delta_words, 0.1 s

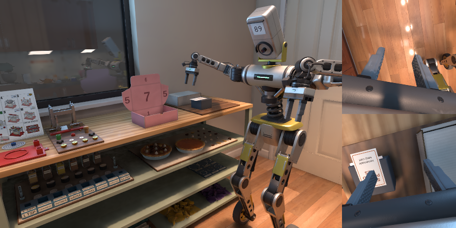R 138 253 1802, -22 97 -10, -57 -5 82, 84. L 477 279 882, -22 96 -16, -20 11 97, 51. Base. Camera 453, -1 27 96, 100 4 0

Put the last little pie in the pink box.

R right 25 down 14 away 57 cw 5 L right 0 B500500500
